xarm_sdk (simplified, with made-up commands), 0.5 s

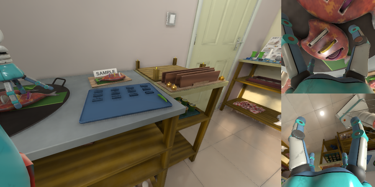R 301 -379 313, 0 0 -100, 0 100 0, 126, tips 0 -73 123, 72 0 123, 0 72 123, -72 0 123. L 117 627 28, 1 0 -100, 17 99 0, 123, tips 0 68 123, 96 0 108, 0 -68 123, -95 0 110. Base. Head 40 27. Camera 147 59 220, 68 57 -45, 64 -77 0
right.set_servo_cartesian([300.8, -378.8, 313.2, -180.0, -0.1, -180.0])
right.set_gripper_position(850)
right.move_thumb(0.0, -72.6, 123.2)
right.move_index(72.4, 0.0, 123.3)
right.move_middle(0.0, 72.4, 123.3)
right.move_ring(-72.4, 0.0, 123.3)
left.set_servo_cartesian([117.2, 627.0, 27.5, 179.8, 0.3, 170.3])
left.set_gripper_position(828)
left.move_thumb(0.0, 67.9, 123.3)
left.move_index(96.5, 0.0, 108.2)
left.move_middle(0.0, -68.3, 123.0)
left.move_ring(-95.0, 0.0, 109.7)
base.move(0.0, 0.0, 0.0)
head.move(40.0, 27.0)

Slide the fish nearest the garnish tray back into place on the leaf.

right.set_servo_cartesian([300.8, -378.9, 313.2, -180.0, -0.1, -180.0])
right.move_index(72.3, 0.0, 123.3)
left.set_servo_cartesian([117.0, 626.5, 19.0, 179.7, 0.4, 170.2])
left.set_gripper_position(683)
left.move_thumb(0.0, 55.9, 123.3)
left.move_index(96.6, 0.0, 108.2)
left.move_middle(0.0, -56.1, 123.0)
left.move_ring(-96.3, 0.0, 108.4)
base.move(0.0, 0.1, 0.0)
